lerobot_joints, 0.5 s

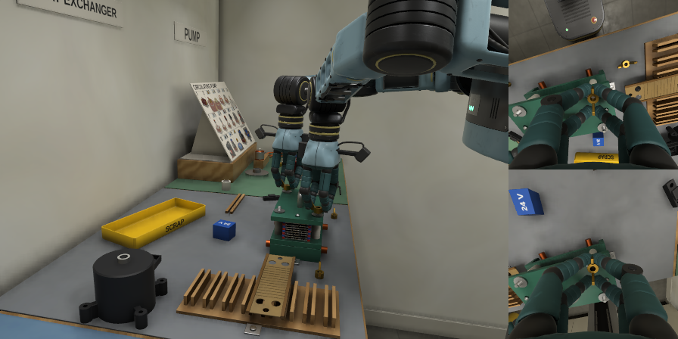R joints 83 32 -91 92 -96 85 -13, 493 -107 119, 0 0 -100, -29 -96 0, 0, tips 19 -8 131, 19 6 131, -19 7 130, -19 -8 130. L joints 100 22 -110 104 -85 72 153, 415 35 119, 0 0 -100, 29 96 0, 0, tips 18 6 130, 19 -8 131, -19 -7 131, -19 8 130. Torso joints 789. Base. Camera 420 773 374, 17 -95 -25, -98 -18 3
{"right_j1.pos": 83.5, "right_j2.pos": 32.0, "right_j3.pos": -91.1, "right_j4.pos": 92.0, "right_j5.pos": -95.8, "right_j6.pos": 85.5, "right_j7.pos": -12.9, "right_grip.pos": 0, "right_thumb_x.pos": 18.6, "right_thumb_y.pos": -8.3, "right_thumb_z.pos": 131.0, "right_index_x.pos": 18.6, "right_index_y.pos": 6.2, "right_index_z.pos": 131.3, "right_middle_x.pos": -18.6, "right_middle_y.pos": 7.3, "right_middle_z.pos": 130.4, "right_ring_x.pos": -18.6, "right_ring_y.pos": -7.6, "right_ring_z.pos": 130.4, "left_j1.pos": 100.0, "left_j2.pos": 22.2, "left_j3.pos": -109.9, "left_j4.pos": 104.1, "left_j5.pos": -84.8, "left_j6.pos": 72.2, "left_j7.pos": 153.0, "left_grip.pos": 0, "left_thumb_x.pos": 18.5, "left_thumb_y.pos": 6.4, "left_thumb_z.pos": 130.4, "left_index_x.pos": 18.6, "left_index_y.pos": -8.3, "left_index_z.pos": 130.8, "left_middle_x.pos": -18.6, "left_middle_y.pos": -6.8, "left_middle_z.pos": 130.6, "left_ring_x.pos": -18.6, "left_ring_y.pos": 8.0, "left_ring_z.pos": 130.5, "t1.pos": 789.2, "forward.pos": 0.0, "left.pos": 0.0, "turn_left.pos": 0.0}

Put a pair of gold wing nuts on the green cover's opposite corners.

{"right_j1.pos": 82.0, "right_j2.pos": 31.9, "right_j3.pos": -89.5, "right_j4.pos": 92.1, "right_j5.pos": -97.2, "right_j6.pos": 86.4, "right_j7.pos": 36.6, "right_grip.pos": 0, "right_thumb_x.pos": 18.7, "right_thumb_y.pos": 2.5, "right_thumb_z.pos": 126.1, "right_index_x.pos": 17.6, "right_index_y.pos": -10.8, "right_index_z.pos": 123.3, "right_middle_x.pos": -19.6, "right_middle_y.pos": -6.7, "right_middle_z.pos": 123.4, "right_ring_x.pos": -18.6, "right_ring_y.pos": 5.9, "right_ring_z.pos": 123.4, "left_j1.pos": 99.1, "left_j2.pos": 22.3, "left_j3.pos": -109.3, "left_j4.pos": 104.0, "left_j5.pos": -85.4, "left_j6.pos": 72.7, "left_j7.pos": 103.3, "left_grip.pos": 0, "left_thumb_x.pos": 18.5, "left_thumb_y.pos": -3.1, "left_thumb_z.pos": 125.9, "left_index_x.pos": 18.6, "left_index_y.pos": 6.7, "left_index_z.pos": 123.5, "left_middle_x.pos": -18.6, "left_middle_y.pos": 7.7, "left_middle_z.pos": 123.0, "left_ring_x.pos": -18.6, "left_ring_y.pos": -6.5, "left_ring_z.pos": 123.4, "t1.pos": 789.4, "forward.pos": 0.0, "left.pos": 0.1, "turn_left.pos": 0.0}
